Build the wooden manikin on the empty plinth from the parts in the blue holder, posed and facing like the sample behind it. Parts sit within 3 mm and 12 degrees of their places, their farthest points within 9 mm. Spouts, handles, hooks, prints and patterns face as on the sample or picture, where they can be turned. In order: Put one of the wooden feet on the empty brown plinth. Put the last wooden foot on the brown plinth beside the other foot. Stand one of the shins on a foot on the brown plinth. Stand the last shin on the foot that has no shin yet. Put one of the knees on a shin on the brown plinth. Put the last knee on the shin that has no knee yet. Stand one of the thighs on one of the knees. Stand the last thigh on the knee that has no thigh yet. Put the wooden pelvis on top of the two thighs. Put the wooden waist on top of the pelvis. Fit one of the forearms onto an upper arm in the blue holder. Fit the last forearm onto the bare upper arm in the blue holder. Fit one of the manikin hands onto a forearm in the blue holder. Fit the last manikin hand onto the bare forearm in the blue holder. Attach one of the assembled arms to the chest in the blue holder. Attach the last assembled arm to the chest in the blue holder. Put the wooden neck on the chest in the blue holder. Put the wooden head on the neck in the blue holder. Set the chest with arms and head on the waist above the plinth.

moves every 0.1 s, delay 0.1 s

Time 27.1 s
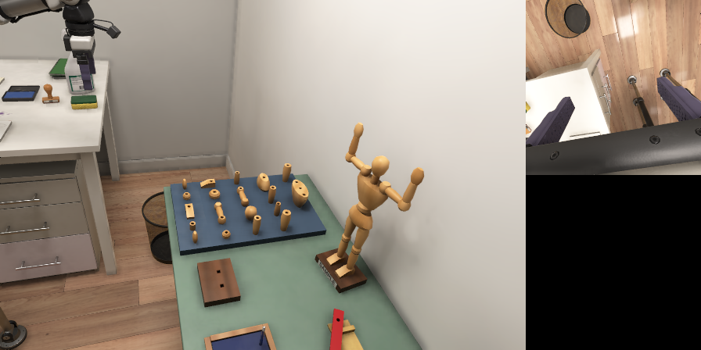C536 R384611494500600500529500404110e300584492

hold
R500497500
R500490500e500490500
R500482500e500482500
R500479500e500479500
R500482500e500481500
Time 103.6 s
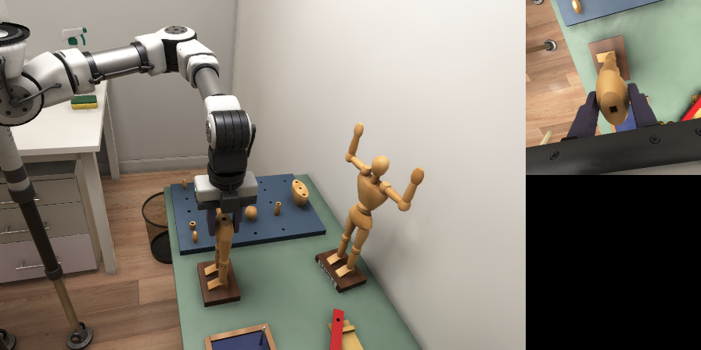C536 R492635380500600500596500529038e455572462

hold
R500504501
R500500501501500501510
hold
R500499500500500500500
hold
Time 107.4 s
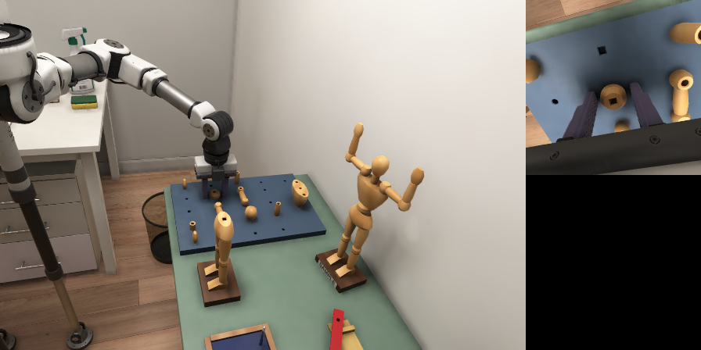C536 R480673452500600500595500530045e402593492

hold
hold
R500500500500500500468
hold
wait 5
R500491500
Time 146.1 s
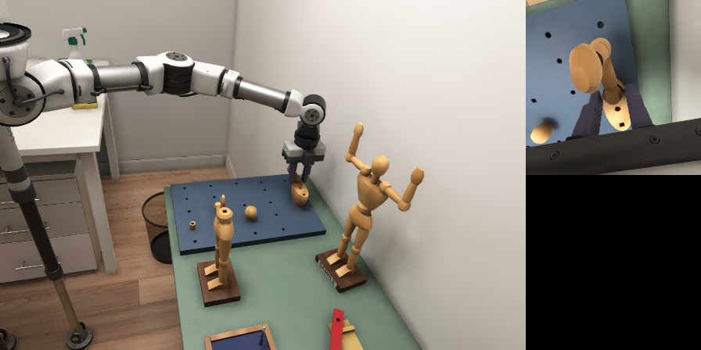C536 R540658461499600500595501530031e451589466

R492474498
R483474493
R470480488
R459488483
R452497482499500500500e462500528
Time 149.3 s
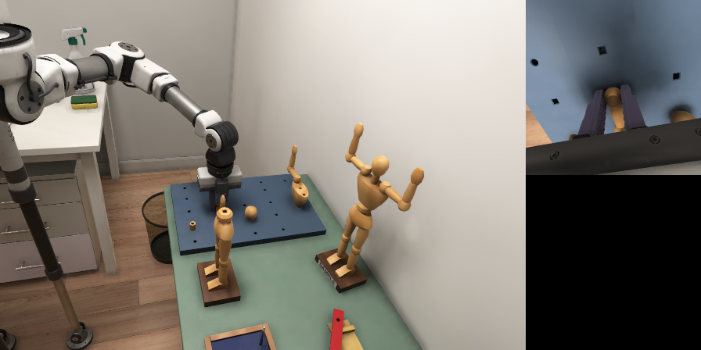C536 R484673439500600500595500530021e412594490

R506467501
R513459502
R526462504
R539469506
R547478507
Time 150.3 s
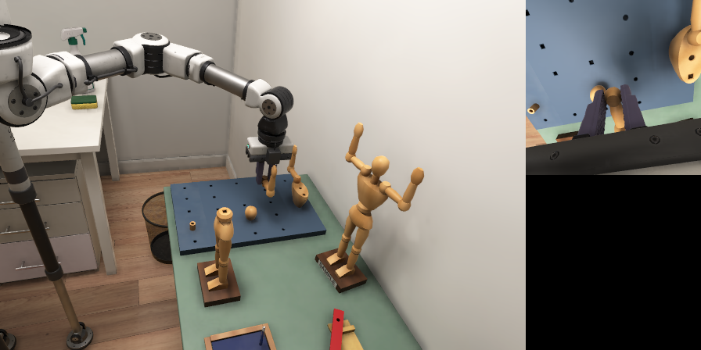C536 R514649443499600499595501530021e435583480

R550506507
R546508507
R534509506
R522509504
R510506502
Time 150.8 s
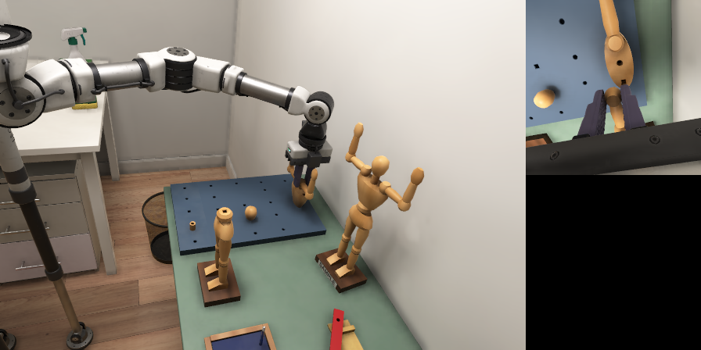C536 R542651446499600499595501530021e454585464

R503502501
hold
hold
R500505500
R499509500
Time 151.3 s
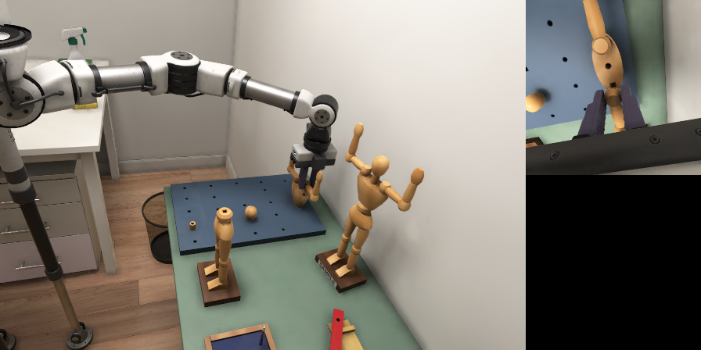C536 R544652447500600499595500530021e456586462

R499510500
R500509500
R500510500
R500511500
R500513501
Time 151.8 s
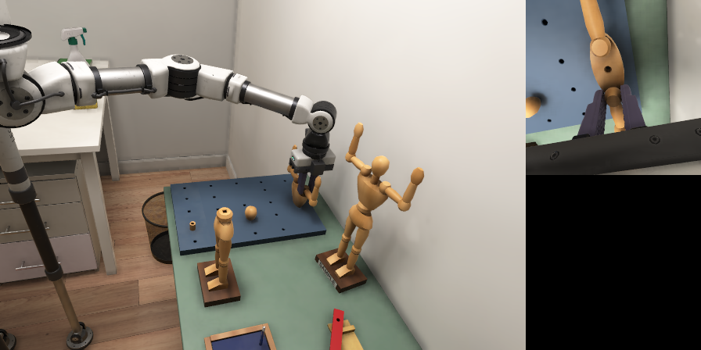C536 R544657447500600499595500530021e456588461

R500514501
R499512501
hold
hold
hold
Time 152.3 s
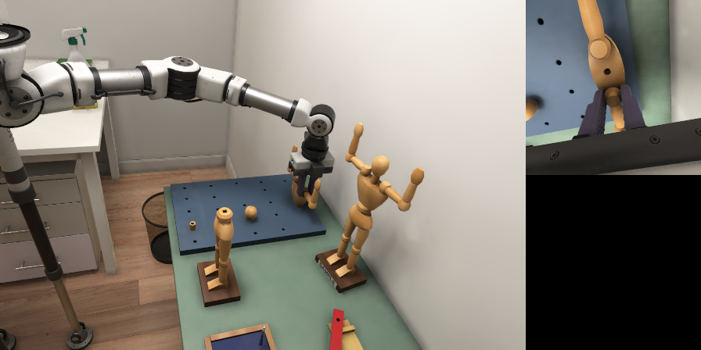C536 R544659447500600499595500530021e456589461

R499505501
R499500501501500501510
hold
hold
R500499500500500500500
hold
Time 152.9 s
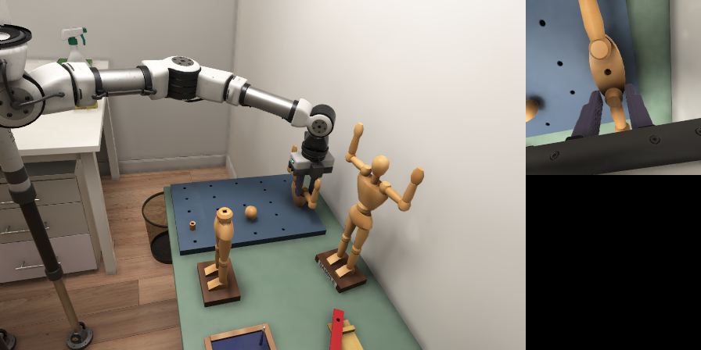C536 R544659447500600500595500530031e456589461

hold
hold
R500491500
R499480500
R492470497
R484465493500500500497
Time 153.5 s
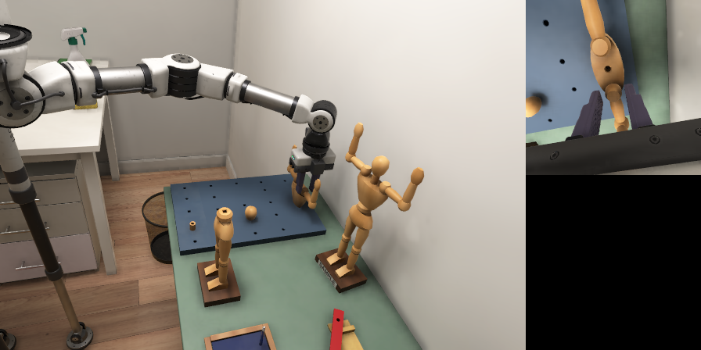C536 R544655447500600500595500530031e456587462

R473467489
R463474485
R455484482e471494526
R452493480e470497524
R452502480e471498521
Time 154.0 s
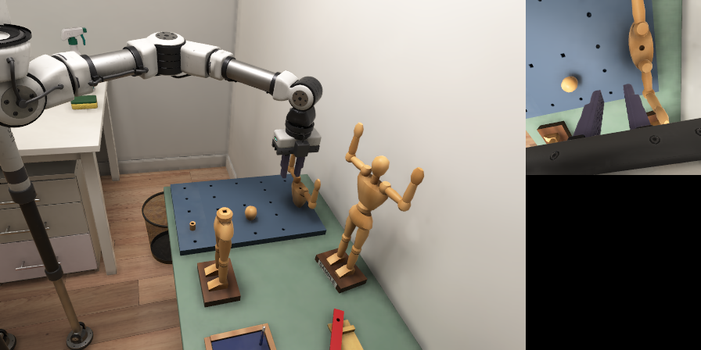C536 R528640441500600501596500530028e444579473

R452508481e472503519
R452511481e475505516
R453515480
R454519480
R455521481
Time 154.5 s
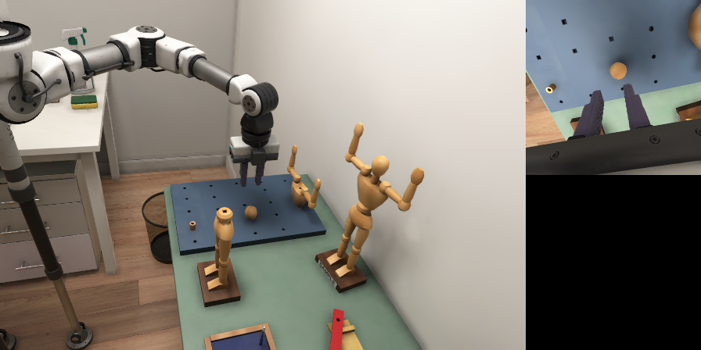C536 R502644430500600501596500530028e429579483

R456523482
R458524483
R459527484
R462530485
R472533488
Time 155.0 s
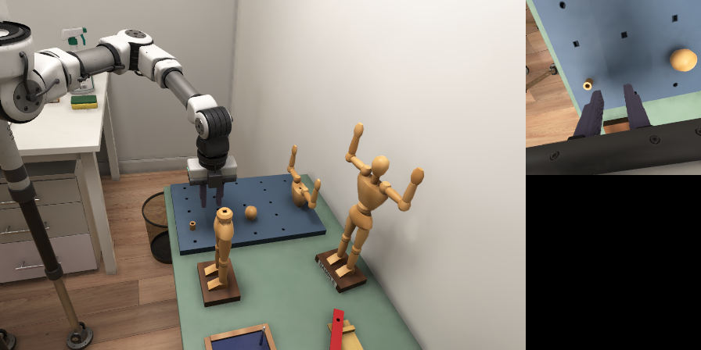C536 R478656421500600501595500530028e420585488

R483533492
R492527497
R497520499e499514499
R500511500
R500504500
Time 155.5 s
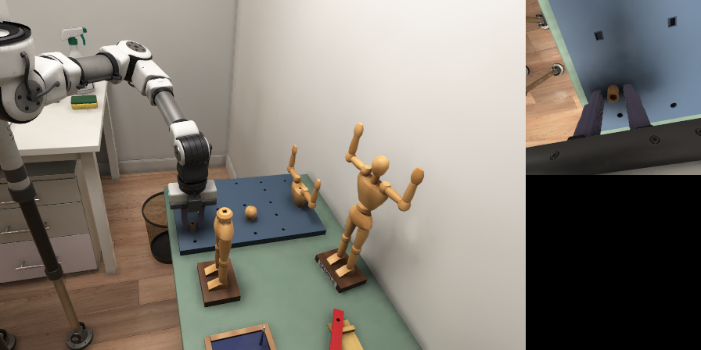C536 R470672418500600500595500530028e418593488

hold
hold
R500500500500500500472
hold
hold
hold
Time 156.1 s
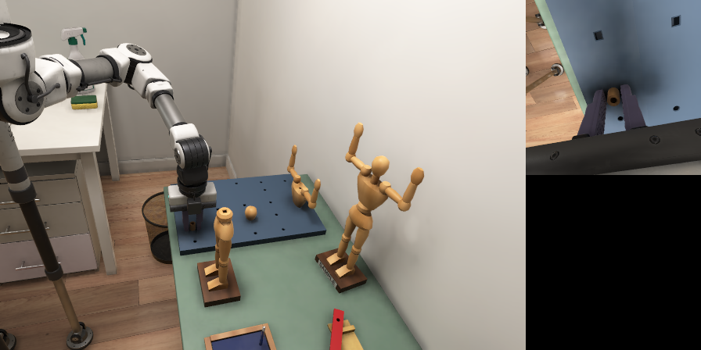C536 R470673418500600500595500530015e418594488

hold
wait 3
R500490500
R502479501
R509469505
R518465510
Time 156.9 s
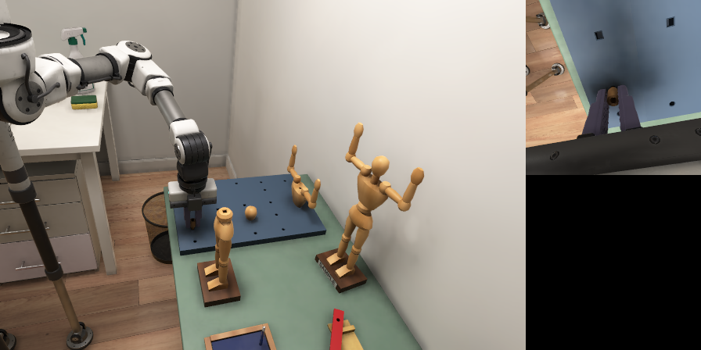C536 R470668418500600500595500530014e418591488

R531469516
R542476521
R548483524e514495495
R550488526
R550492526
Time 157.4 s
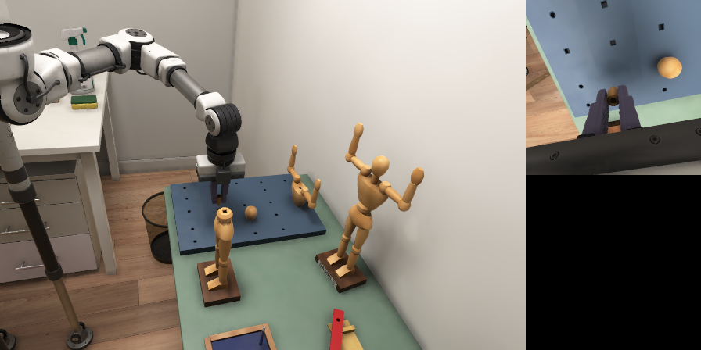C536 R488654427499600500595501530014e422583487

R550494526500500499500
R550496526
R551497526
R551499526
R550501526
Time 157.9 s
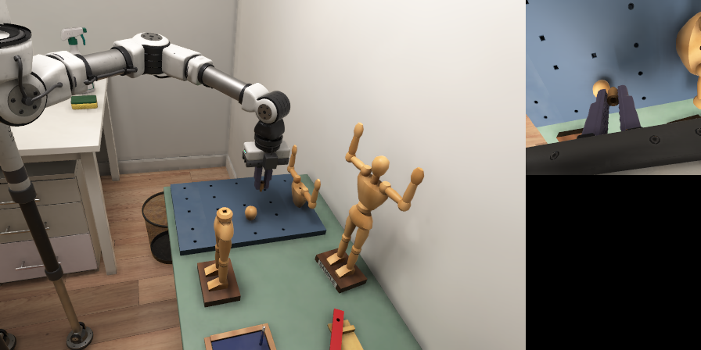C536 R515650441499600499595501530014e435583480

R548503525
R545504523
R535506518
R523506512
R511504507
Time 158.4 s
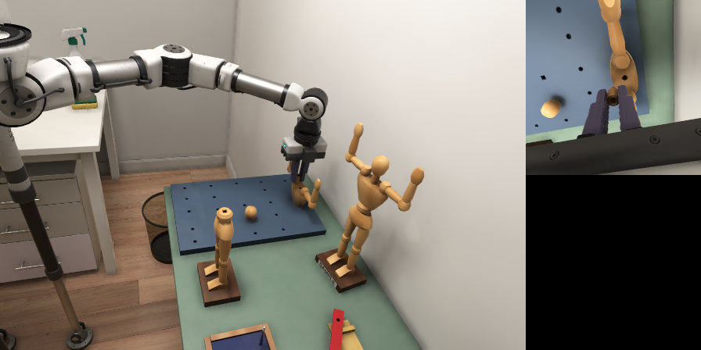C536 R539651452499600499596501530014e451585467

hold
hold
hold
R500505500
R499509500
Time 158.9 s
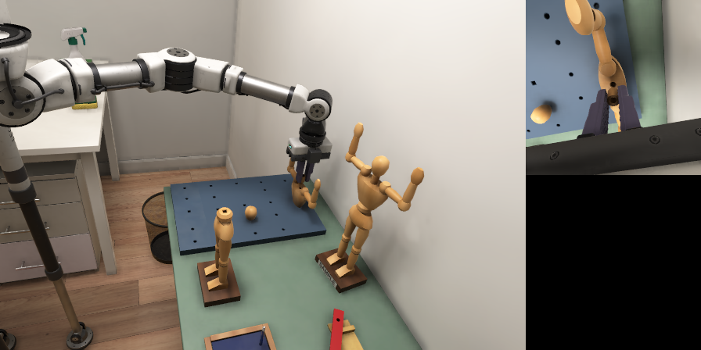C536 R542652454500600499596500530014e453585465

R499511500
R500510500
R501510500
R500511499
R500514500
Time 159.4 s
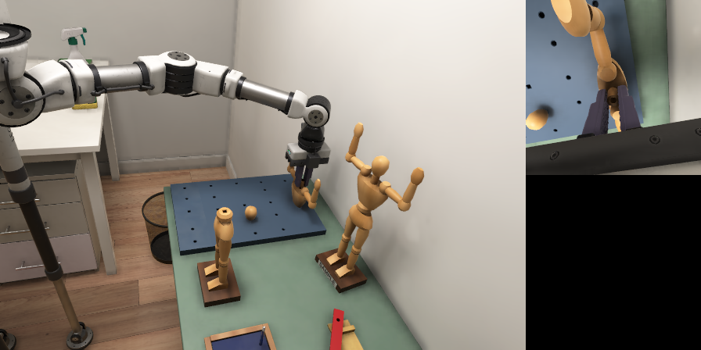C536 R542656454500600499595500530014e453588465

R500515500
R500512500
hold
hold
R499505500
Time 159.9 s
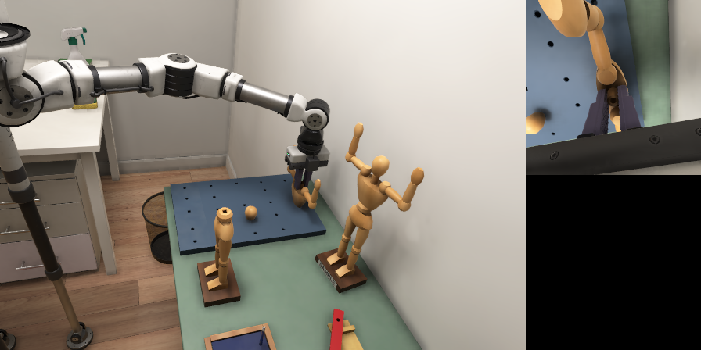C536 R542659454500600500595500530014e453589464

R499501500500500501510
R500500500
hold
hold
hold
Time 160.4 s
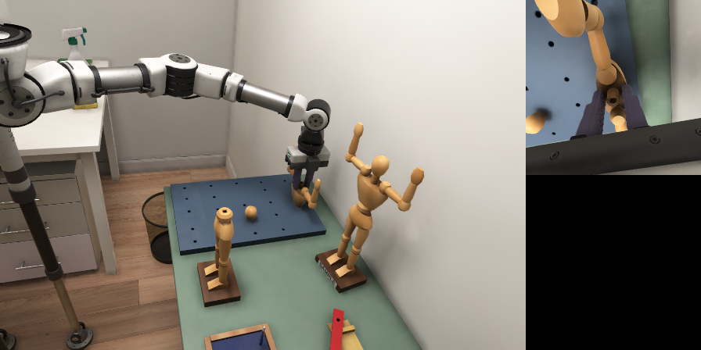C536 R542659454500600500595501530024e454589464

hold
R500490500500500500523
R499480499
R494474496
R488474492
R476481485
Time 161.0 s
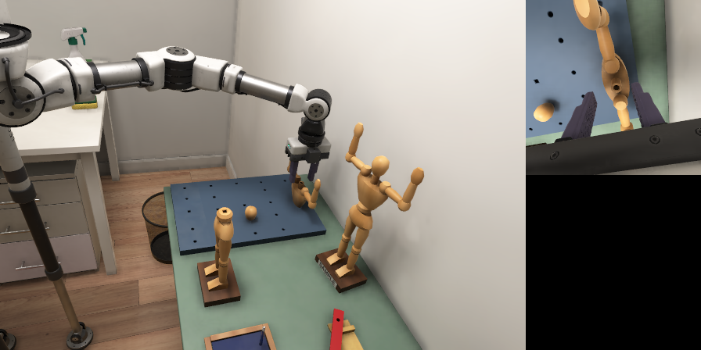C536 R540650453500600500596500530047e452585466

R465490477
R460501474e474501523
R459508473
R460514473
R461518474
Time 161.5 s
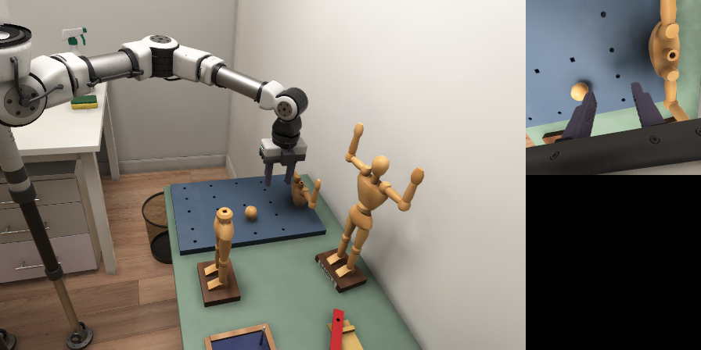C536 R521649441500600500596500530047e440582476

R466524478
R473529482
R485533490
R494535496
R499530499
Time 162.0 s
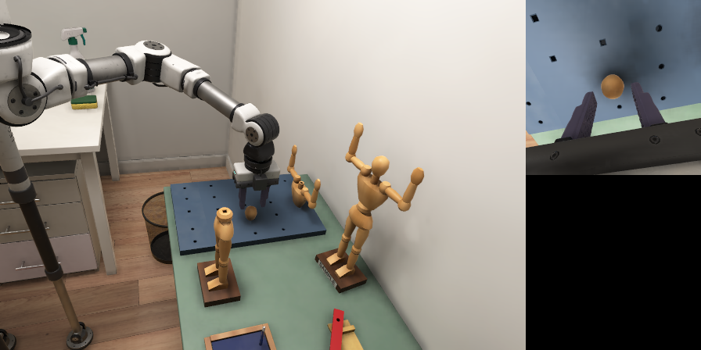C536 R507663432499600500595501530047e434588481

R500521500
R500510501
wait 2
R500500500500500500460
R500500500500500500460
R500500500500500500460
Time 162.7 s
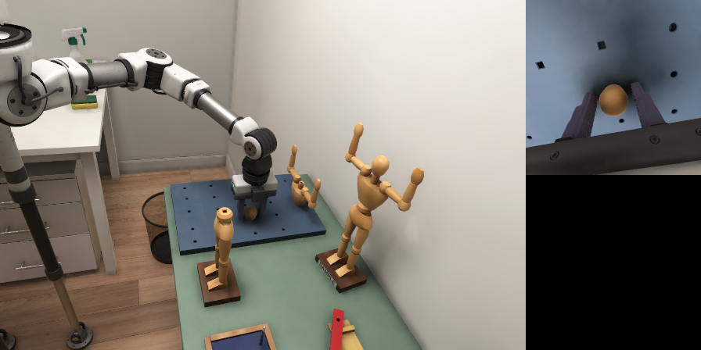C536 R507671432499600500595501530047e434593480

R500500500500500500460
R500500500500500500490
R500500500500500500490
R500500500500500500490
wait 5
R500490500
R502479500
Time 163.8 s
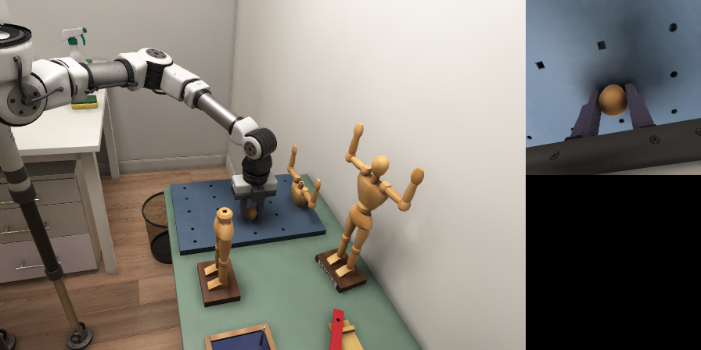C536 R507671432499600500595501530032e434593480

R508468505
R515462510e503486499
R527464518e509486495
R536470524
R542476527
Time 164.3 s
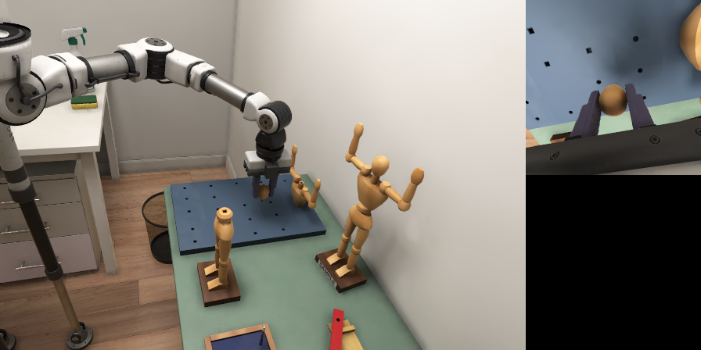C536 R516653438499600500595501530032e436585479

R544481528500500499500
R543487528
R541490527
R531496521
R520502513
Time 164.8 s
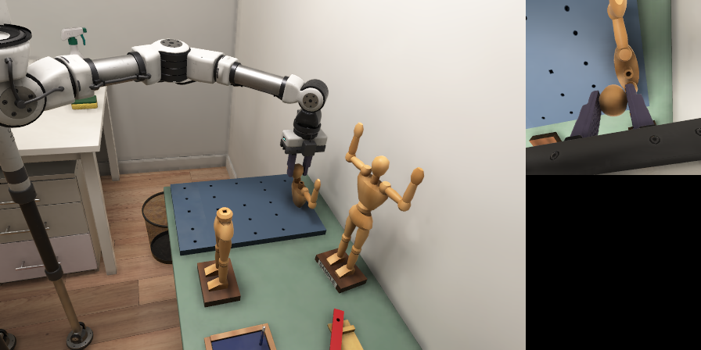C536 R538645452499600499595501530032e449582469

R510503507
hold
hold
hold
R500505500
R500509500
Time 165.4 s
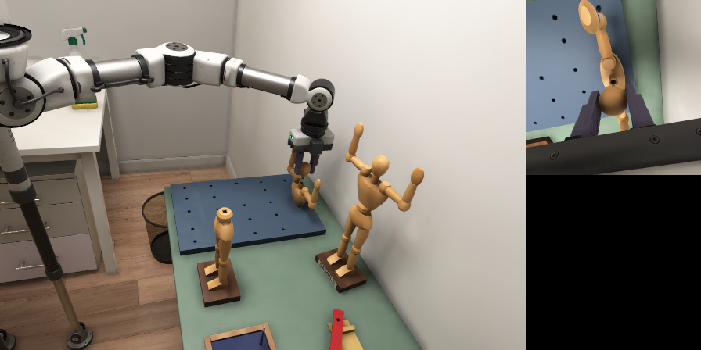C536 R542645454500600499596500530032e453582465

R500511500
R500510500
R500510500
R500511500
R500512500
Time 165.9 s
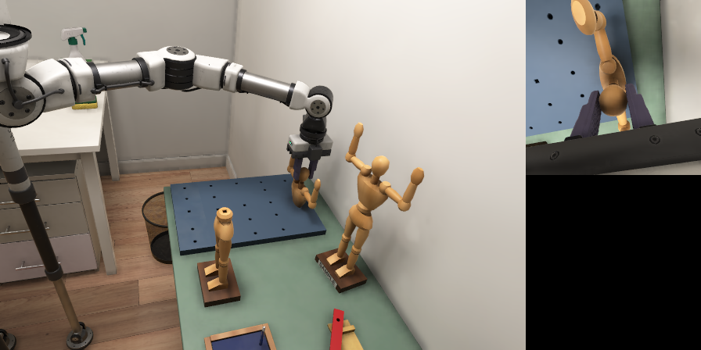C536 R542650454500600499595500530032e453585465

R500513500
hold
hold
R500505500
R500501500500500501521
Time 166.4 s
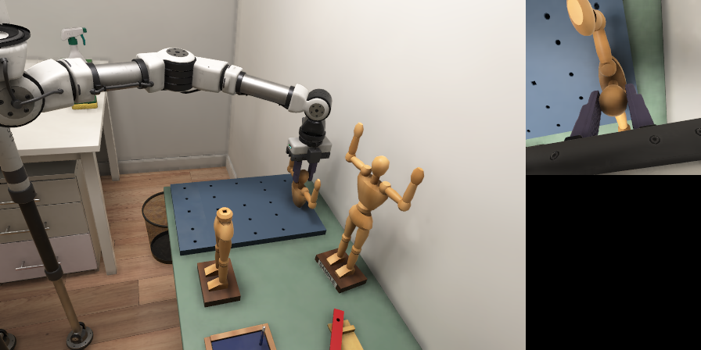C536 R542652454501600499595500530032e453586465

R499500500
hold
hold
hold
hold
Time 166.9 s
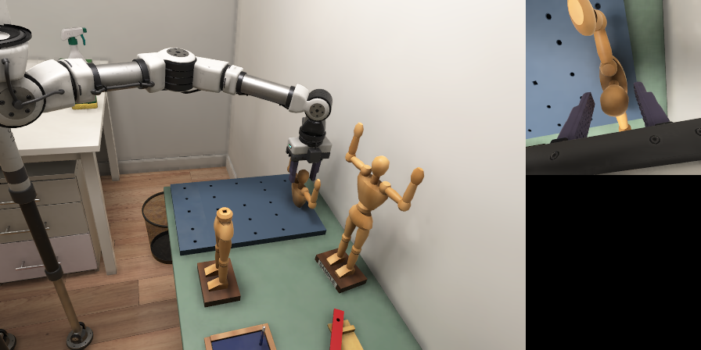C536 R542652454500600499595500530053e453585465

hold
hold
R501518500
R501534500
R500531499
R500517500
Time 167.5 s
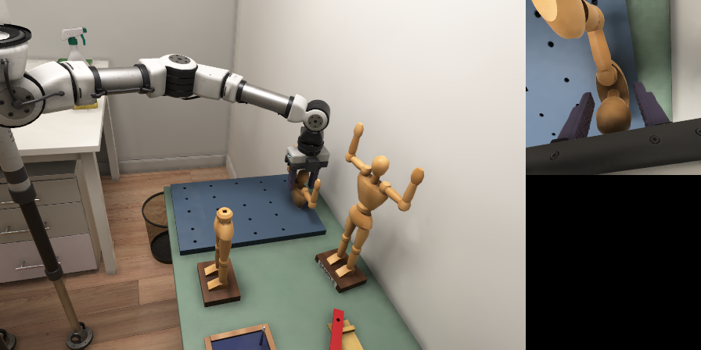C536 R542661454499600499596501530053e454589464

R500506500
R500502500
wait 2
R500500500500500500460
R500500500500500500460
R500500500500500500460
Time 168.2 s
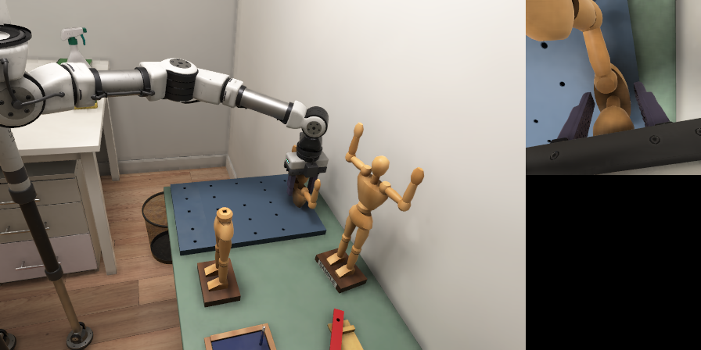C536 R542664454500600499595500530053e454591463

hold
R500500500500500500460
R500500500500500500490
R500500500500500500490
R500500500500500500490
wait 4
R500490500
R499479499
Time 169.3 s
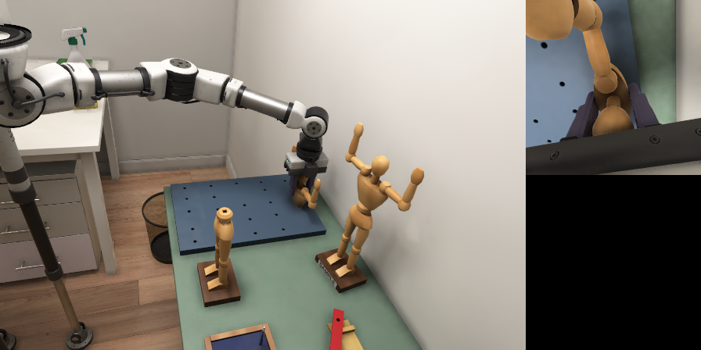C536 R542664454500600499595500530039e454591463

R496468494
R491461487
R486458477
R480460470
R478464465
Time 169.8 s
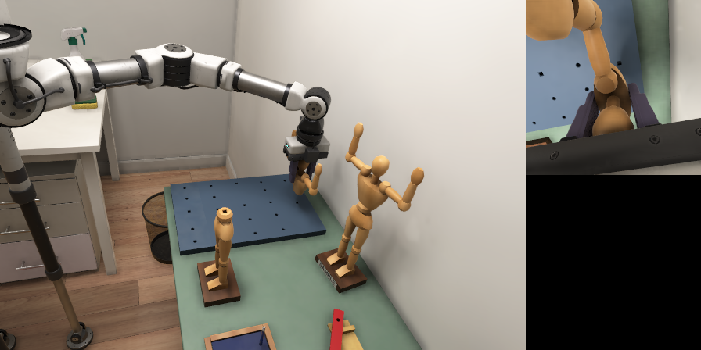C536 R538647449500600500595500530039e450582468

R476466464
R475467463
R475468462e493485504
R475470461499499500500e496488502
R474471460
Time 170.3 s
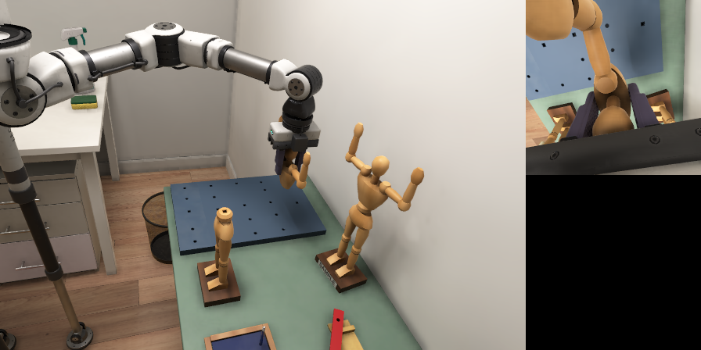C536 R525629429500600500596500529039e446572471

R473473459
R473473459
R473474459
R473476458
R472479457
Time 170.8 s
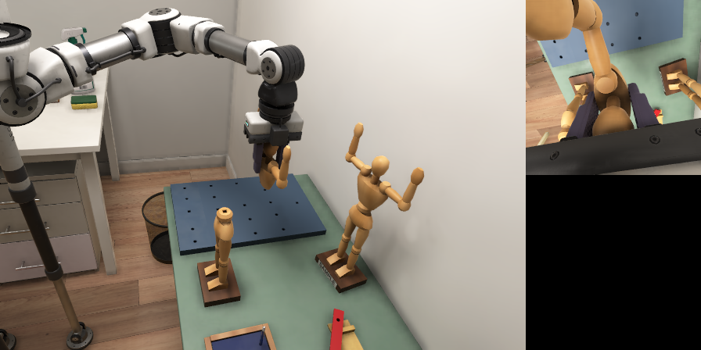C536 R512615410500600500595500530039e445564470

R472481456
R472485458
R474490460
R480497469
R487500479
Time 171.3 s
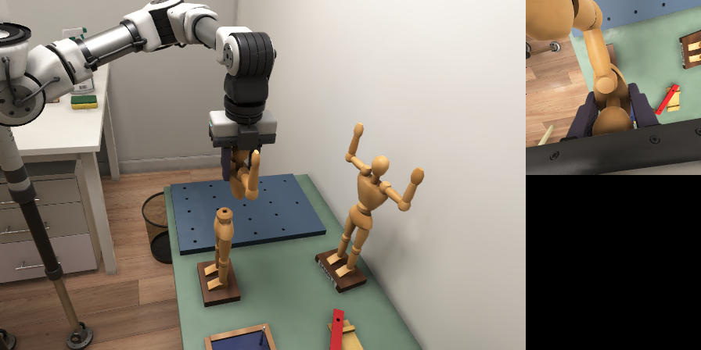C536 R495605385500600500595500530039e450556463

R493501490
hold
hold
hold
R500504500501501500500
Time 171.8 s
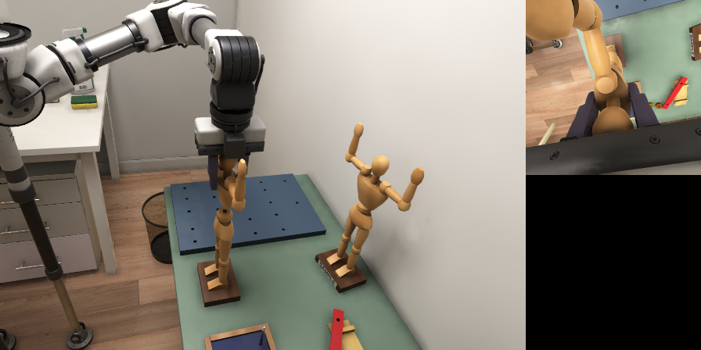C536 R492606380500600500595500530039e452556460

R500509500
R500510500500501500500
R501510500
R500510500
R499510500
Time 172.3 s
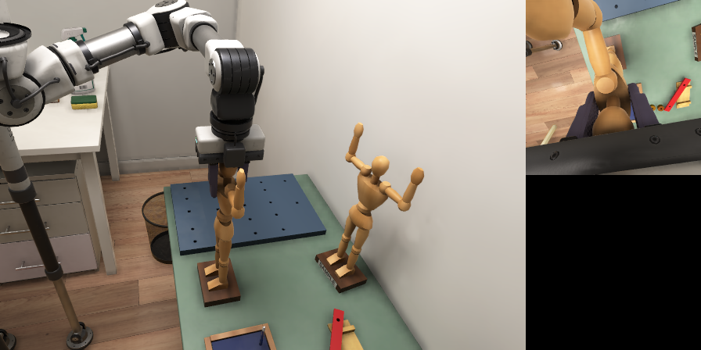C536 R492610380500600500596500529039e452557460

R500514500
R501515501
R500512501
hold
hold
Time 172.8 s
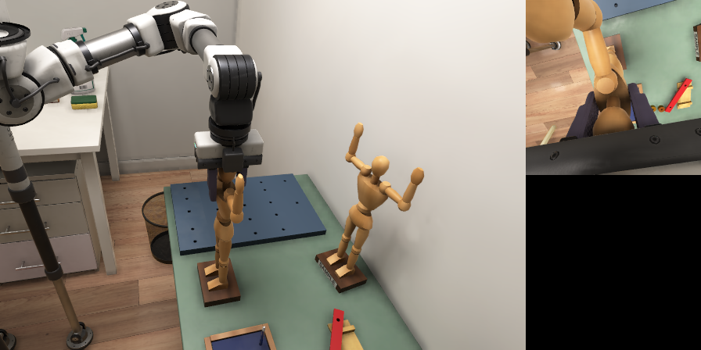C536 R492612380501600500596499529039e453559461

hold
R501504500
R500500500500500500510
hold
hold
hold
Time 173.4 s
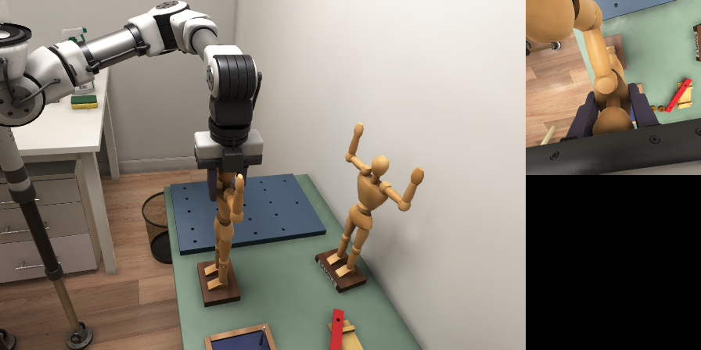C536 R492612380501600500596499529039e452558461

hold
hold
hold
hold
R501490500500500500540
R501478500500500500540
